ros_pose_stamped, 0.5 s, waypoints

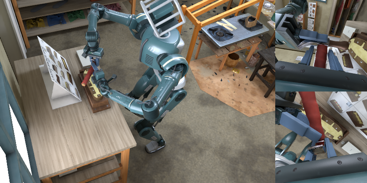R 436 -67 244, -2 4 -100, 77 -63 -4, 25. L 458 -36 244, 7 -100 1, 5 0 -100, 42. Base. Camera 763 1140 1476, -30 -57 -77, -91 40 7
right_pose: {position: {x: 0.4360, y: -0.0671, z: 0.2435}, orientation: {x: -0.904, y: -0.427, z: 0.003, w: 0.022}}
right_gripper: {position: 0.0249}
left_pose: {position: {x: 0.4579, y: -0.0358, z: 0.2436}, orientation: {x: -0.007, y: 0.705, z: -0.708, w: 0.043}}
left_gripper: {position: 0.0423}
base: {forward: 0.0000, left: 0.0000, turn_left: 0.000}

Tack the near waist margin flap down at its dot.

right_pose: {position: {x: 0.4358, y: -0.0671, z: 0.2451}, orientation: {x: -0.904, y: -0.428, z: 0.001, w: 0.023}}
right_gripper: {position: 0.0001}
left_pose: {position: {x: 0.4573, y: -0.0385, z: 0.2442}, orientation: {x: -0.040, y: 0.725, z: -0.687, w: 0.031}}
base: {forward: 0.0000, left: -0.0001, turn_left: 0.000}
